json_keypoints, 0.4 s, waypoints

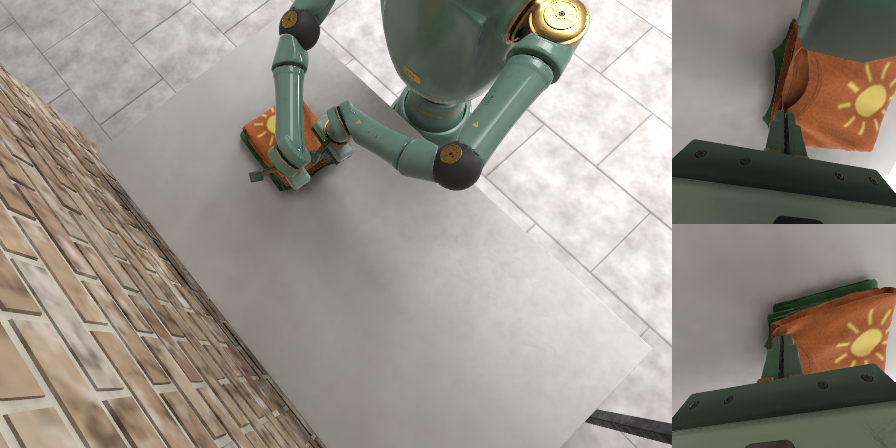R 550 -39 888, -2 -27 -96, -9 -96 27, 3. L 442 -22 885, 17 -27 -95, -12 -96 25, 3. Base. Camera 728 443 1979, -15 -26 -95, -74 67 -6
{"right": {"points": [551.6, -7.2, 1003.2, 550.9, -28.2, 884.5, 548.7, -50.0, 890.6]}, "left": {"points": [421.9, 10.5, 998.5, 440.9, -32.7, 887.6, 443.6, -10.6, 881.9]}, "base": [0.0, 0.0, 0.000]}

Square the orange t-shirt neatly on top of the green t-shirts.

{"right": {"points": [551.1, -3.7, 1003.1, 551.0, -24.8, 884.3, 548.5, -49.3, 891.4]}, "left": {"points": [421.5, 12.9, 997.9, 440.3, -32.5, 887.7, 443.3, -8.2, 881.1]}, "base": [0.0, -0.2, 0.000]}
